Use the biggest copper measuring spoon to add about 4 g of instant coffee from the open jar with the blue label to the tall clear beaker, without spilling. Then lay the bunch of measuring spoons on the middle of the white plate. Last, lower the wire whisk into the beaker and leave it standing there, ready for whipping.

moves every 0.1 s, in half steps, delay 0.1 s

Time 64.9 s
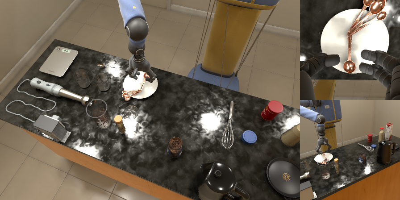C559 R478740429502600508410499543053t500463665i515538668m485538668e455612521

Rt500453506i500540506m500540506
Rt500473499i500522500
Rt500487497i500513498m500514498
hold
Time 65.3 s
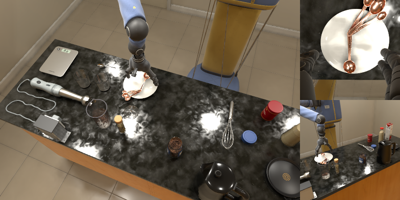C559 R478740429502600508410499543151t500411678i515584679m485584679e455612521

hold
R510490498t500508500i500491500m500491500
R521482493500498500500t500512500i500488500m500488500
R538468485501496498500t500511500i500489500m500489500
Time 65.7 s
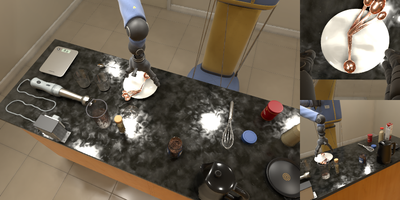C559 R479739428502600508409499542150t500413677i515584679m485585679e455612520

R554458480501496498500t500509499i500490499m500490499e515482474
R569452473500494500500t500507499i500490499m500490499e529452459
R579452470500494500500t500506499i500489499m500490499e534448452
R588460465498496499500t500506500i500488500m500489500
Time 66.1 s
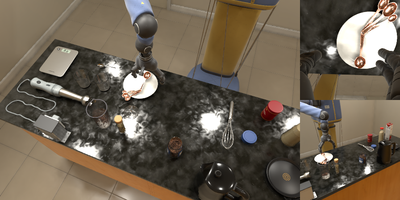C559 R489732424503600508408499539126t500424677i515572678m485573678e459606515

R593474465498496499500t500507500i500487500m500488500
R591488464498496499500t500508500i500487500m500487500
R594496463497498501500t500509500i500488500m500488500
R595498464495498502500t500509500i500488500m500488500e539502443
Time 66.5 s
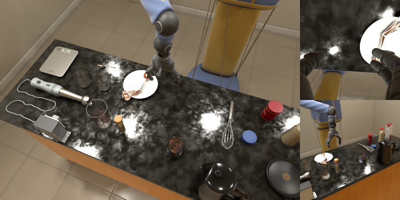C559 R509726415503600507407500536104t500432676i515557678m485559678e466601504

R595496464t500509500i500488500m500488500
R596494462496500500500t500509500i500488500m500488500
R596496462496498500500t500510500i500488500m500488500
R594498463496498500500t500510500i500495500m500490500
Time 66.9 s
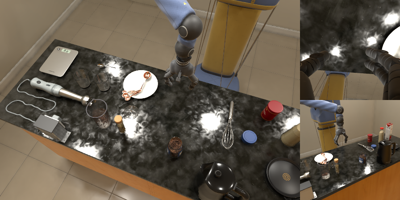C559 R529725407501600504407500536079t500443676i515543678m485545678e476601491

R594498463495498502500t500512500i500495500m500495500e552504443
R595496464495498502500t500512500i500497500m500496500e557502443
R596496462t500512500e555506447
R594500463496498500500t500504499i500495499m500494499e557510448
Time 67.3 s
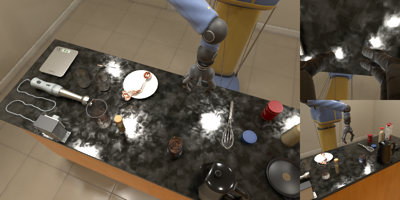C559 R550726398500600501406500534058t500456677i515536678m485536678e487601478

R594504463495498502500t500502500i500499500m500499500
R593514465495498502500t500505499i500497499m500497499
R590524466t500512498i500492499m500493499
R586536466496500500500t500501500i500499500m500501500
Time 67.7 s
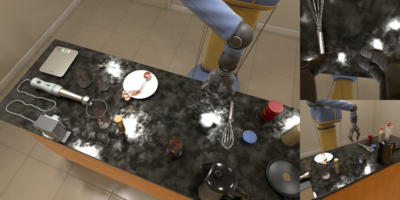C559 R573728388499600498405500533046t500464676i515533677m485532677e506605462

R582544469495498502500t500498501i500503501m500503501
R571546472495498502500
R558538477
R540528486496500500500
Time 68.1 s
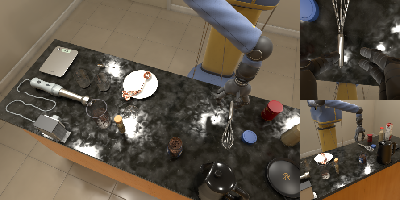C559 R589738381498600496405499532047t500464676i515533678m485533678e519613453

R525514494m500501500
R512506499
hold
hold
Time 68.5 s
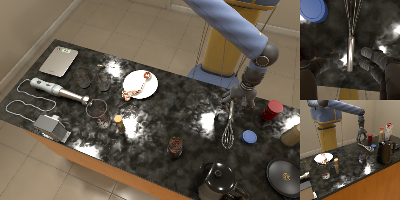C559 R594742379498600494405500532047t500464676i515534678m485534678e521615452

hold
hold
R504498502
hold
R502498501
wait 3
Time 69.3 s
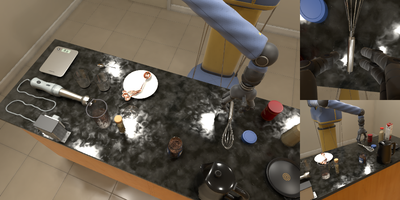C559 R594742379498600494405500532048t500464676i515534678m485534678e521615452

R503508504
R505518504500498500500
R504526506
R502530505500498500500
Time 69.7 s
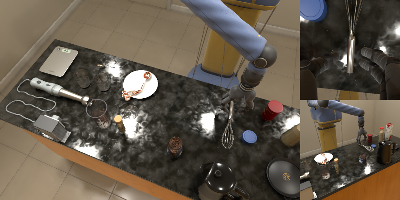C559 R594746380498600494405500531048t500464676i515534678m485534678e521617452

R502528505
R503524504
R504520502
R504514502e506510496
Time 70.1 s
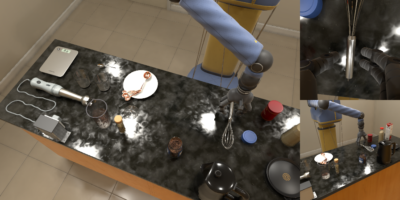C559 R594752380498600494405500530048t500464676i515534678m485534678e521621451

R504506502e509502495
Re503500499
hold
hold
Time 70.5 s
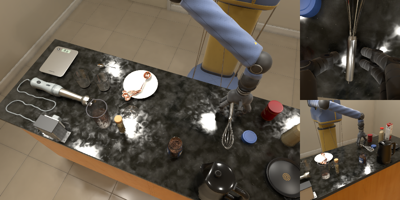C559 R594753380498600494405500530047t500464676i515534678m485534678e522621451

Rt500504500i500496500m500496500
Rt500505500i500495500m500495500
Ri500495500
Rt500505500i500495500m500495500
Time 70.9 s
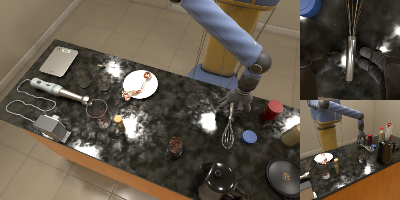C559 R594753380498600494405500530040t500468676i515531678m485531678e522621451

Rt500505500i500495500m500495500
Ri500495500m500495500
Rt500505500i500495500m500495500
Rt500504500i500495500m500495500
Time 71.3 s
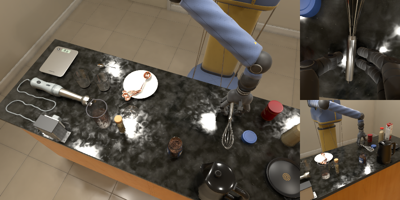C559 R594753380498600494405500530029t500474676i515524678m485525678e522621451

Rt500504500i500495500m500495500
Rt500504500i500495500m500495500
Rt500504500i500495500m500495500
Rt500504500i500495500m500495500
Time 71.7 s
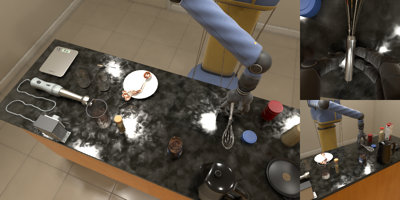C559 R594753380498600494405500530019t500478676i515520678m485520678e522621451

Rt500501500i500499500m500499500
R502498501t500508497i500494498m500494498
Rt500517493i500488495m500488495
Rt500523489i500482492m500483492
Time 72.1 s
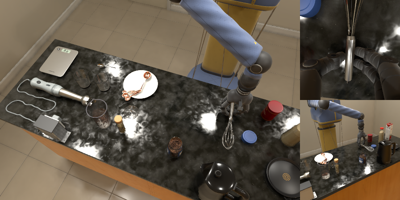C559 R594753380498600494405500530016t500480676i515518678m485518678e522621451

Rm500483493
Rt500521491i500482493m500482493
hold
hold
R504486502
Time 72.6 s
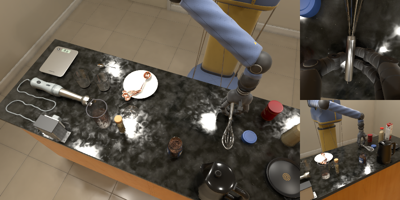C559 R594753380498600494405500530014t500481676i515518678m485518678e522621451

R504474502
R502460501
R502452501
R504456502
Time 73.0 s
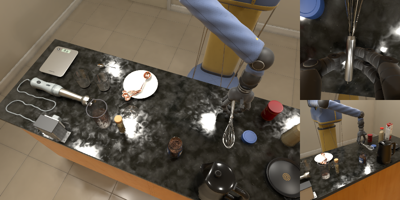C559 R594745380498600494405500530014t500481676i515518678m485518678e521616452

R504470502
R504484502
hold
hold
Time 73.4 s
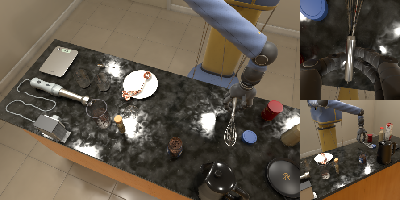C559 R594742380498600494405500530014t500481676i515517678m485518678e520614453

hold
R502488501500502500500
R499474502503506499500
R496452500506512496500
R492432498509518495500
